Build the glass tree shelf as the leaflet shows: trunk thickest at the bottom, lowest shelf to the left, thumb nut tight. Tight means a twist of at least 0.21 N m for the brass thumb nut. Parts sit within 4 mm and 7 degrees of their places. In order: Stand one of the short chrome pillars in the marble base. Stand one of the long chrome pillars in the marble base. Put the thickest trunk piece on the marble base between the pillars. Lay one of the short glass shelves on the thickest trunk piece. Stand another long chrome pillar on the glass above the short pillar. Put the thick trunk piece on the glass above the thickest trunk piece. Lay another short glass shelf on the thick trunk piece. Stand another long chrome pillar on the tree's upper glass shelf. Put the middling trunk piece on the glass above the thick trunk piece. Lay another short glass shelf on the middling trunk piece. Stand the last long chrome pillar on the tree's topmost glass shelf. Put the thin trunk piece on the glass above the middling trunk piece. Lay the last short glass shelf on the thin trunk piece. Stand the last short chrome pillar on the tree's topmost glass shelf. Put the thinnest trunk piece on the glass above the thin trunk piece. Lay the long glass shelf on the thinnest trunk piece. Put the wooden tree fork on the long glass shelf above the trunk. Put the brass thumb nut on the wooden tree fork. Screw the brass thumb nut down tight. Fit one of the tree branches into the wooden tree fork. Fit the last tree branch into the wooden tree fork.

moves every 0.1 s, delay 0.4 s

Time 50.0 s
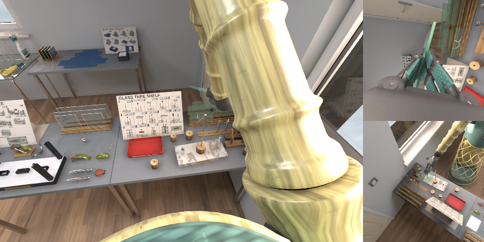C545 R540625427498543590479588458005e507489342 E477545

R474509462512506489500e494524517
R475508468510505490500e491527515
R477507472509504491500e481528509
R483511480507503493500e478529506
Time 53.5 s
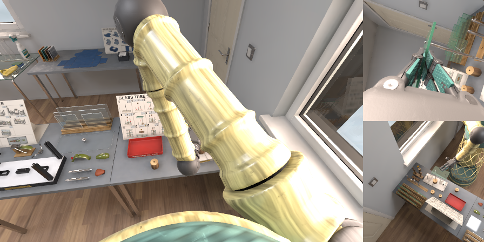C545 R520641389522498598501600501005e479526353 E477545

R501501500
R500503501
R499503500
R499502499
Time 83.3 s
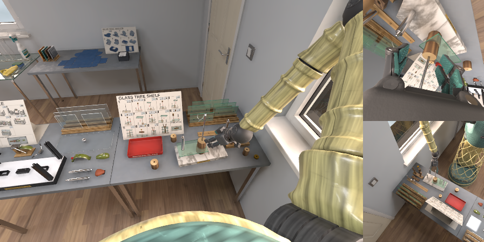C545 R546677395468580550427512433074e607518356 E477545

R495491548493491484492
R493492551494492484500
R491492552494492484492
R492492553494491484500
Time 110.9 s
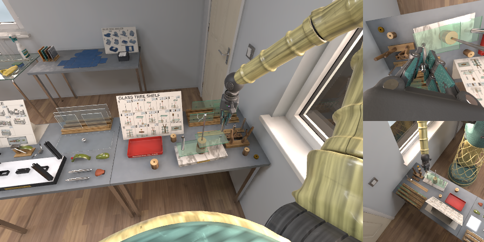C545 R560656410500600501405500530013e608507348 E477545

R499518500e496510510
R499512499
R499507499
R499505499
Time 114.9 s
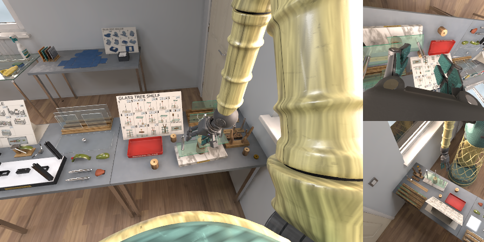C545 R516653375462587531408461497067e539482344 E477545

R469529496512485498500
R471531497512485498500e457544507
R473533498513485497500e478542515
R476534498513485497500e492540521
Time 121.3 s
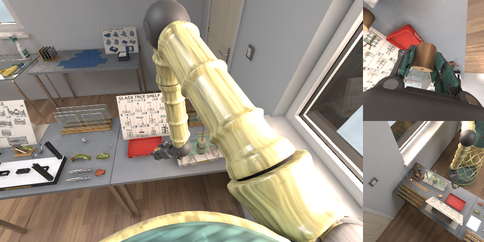C545 R470692383443573538442497419044e494529363 E477545

R530454511501507499500e527457477
R530453511503510499500
R530454511504512499500
R531454511505513498500
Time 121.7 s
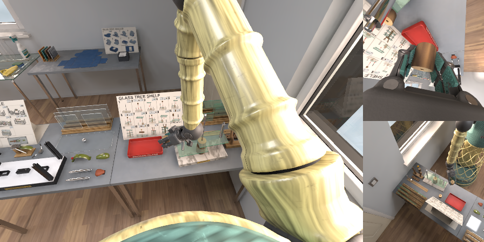C545 R482671388445575535441495419044e511507359 E477545

R533456511504513498500
R536458512504513499500
R538461512503512500500
R540465512502510501500
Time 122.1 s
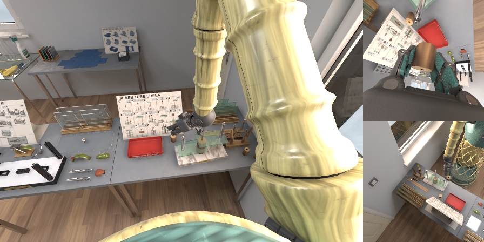C545 R495651393451574545431499428044e520489347 E477545

R540470511501509502500
R537475510500507502500e535484483
R531480508500506501500e530488486
R523490506500504501500e522495494
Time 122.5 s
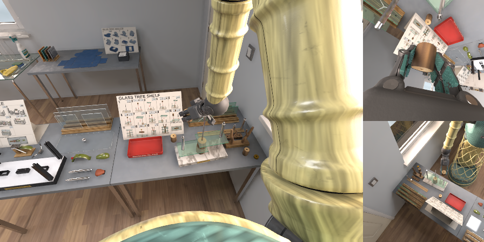C545 R511633398461572557419503441044e527475334 E477545

R515500504500503501500e511501502
R508505503e503504505
R502505502e498503505
Re497502503
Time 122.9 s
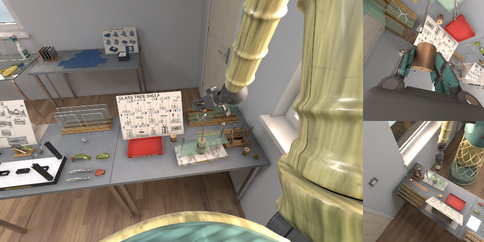C545 R526622402466571562413501450044e543467326 E477545

hold
hold
R500500499
hold
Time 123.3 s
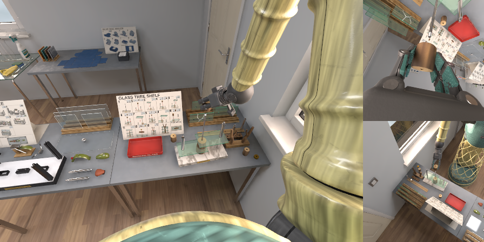C545 R531623403467571562412500453044e546468327 E477545

hold
hold
hold
hold
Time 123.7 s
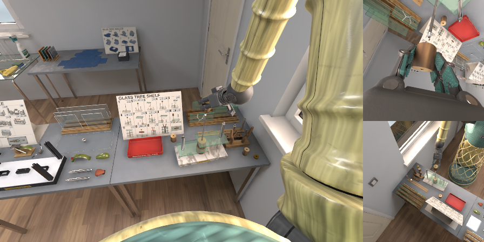C545 R531623403467571562412501453044e546468328 E477545

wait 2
R500507500
R500514500
R500517500
R499515500
R499510499
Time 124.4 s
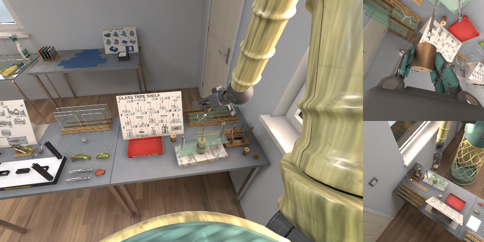C545 R531623404467571562412501453044e546468328 E477545

R500506499
R501507499
R501510500
R500508501
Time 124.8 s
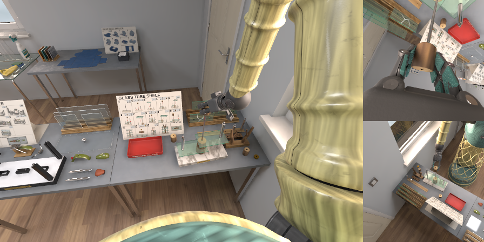C545 R531630403467571562412500453044e543473334 E477545

R498503501
R498501499
R499502498
R501501500
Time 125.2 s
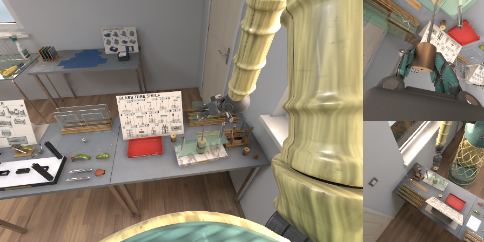C545 R531634403467571562412500453044e542476337 E477545

R501501501
R501501500
R499502500
R499502500
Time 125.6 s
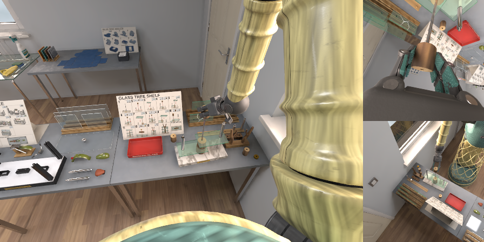C545 R531634403467571562412501453044e541477338 E477545

hold
hold
R500512500
R500525500
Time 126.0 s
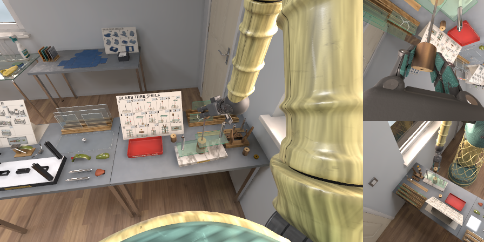C545 R531635403467571562412500453044e541477339 E477545

R499539500
R499546500
R500549500
R500549500
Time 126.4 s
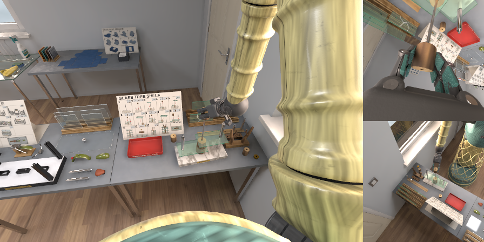C545 R531639404467571562412501453044e540479342 E477545

R500549500
R500547499e490548529
R500540499
R500531499
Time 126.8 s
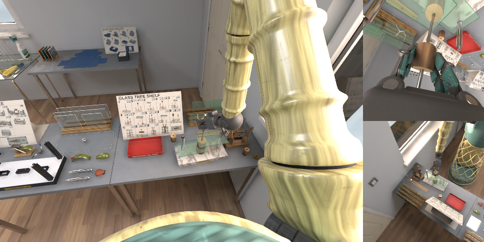C545 R531658403467571562412500453044e536495356 E477545

R500521499
R500514499500500500523
hold
R499501500
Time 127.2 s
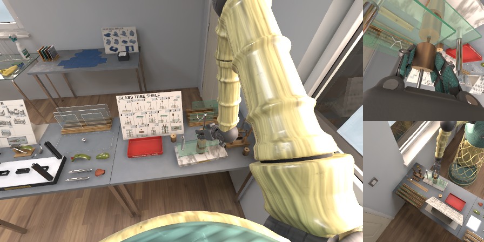C545 R531677403467571562412500453044e533515369 E477545

hold
hold
R500500499
hold
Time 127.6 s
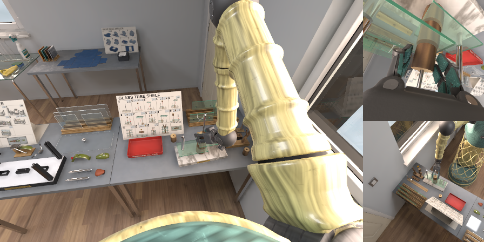C545 R531683403466571562412500453068e533522372 E477545

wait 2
R504489491
R510477481
R516467475498499497500
R519462474496498493500
